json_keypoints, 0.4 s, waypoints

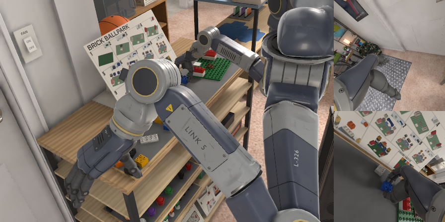R 454 -378 46, 0 -1 -100, 93 -36 1, 26, tips 15 25 124, 23 66 125, 6 65 125, -10 40 61, -21 39 55. L 402 411 296, 0 0 -100, -82 -57 0, 96, tips 15 12 123, 21 -106 124, 4 -106 125, -13 -107 122, -28 -104 102. Base. Camera 144 747 755, 27 -75 -60, -96 -28 -9
{"right": {"points": [453.5, -377.6, 165.7, 432.5, -369.8, 45.6, 475.5, -386.6, 45.8], "thumb": [15.4, 24.5, 123.9], "index": [23.4, 66.1, 125.2], "middle": [5.9, 65.3, 125.2], "ring": [-9.6, 40.2, 61.3], "little": [-20.6, 39.3, 55.0]}, "left": {"points": [401.2, 411.0, 415.9, 353.7, 378.1, 295.8, 449.4, 443.7, 296.0], "thumb": [15.1, 12.0, 123.1], "index": [21.1, -105.7, 124.2], "middle": [4.0, -106.2, 125.3], "ring": [-12.5, -106.9, 121.5], "little": [-28.1, -104.4, 102.2]}, "base": [0.0, 0.0, 0.000]}

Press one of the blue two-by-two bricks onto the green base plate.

{"right": {"points": [423.3, -415.3, 227.7, 408.7, -410.8, 107.6, 438.4, -420.1, 107.7], "thumb": [17.8, 47.3, 117.1], "index": [21.8, 54.4, 122.1], "middle": [5.7, 53.7, 120.6], "ring": [-9.6, 40.7, 58.1], "little": [-21.0, 40.3, 52.3]}, "left": {"points": [401.2, 410.9, 415.9, 353.7, 378.1, 295.8, 449.3, 443.6, 296.1]}}
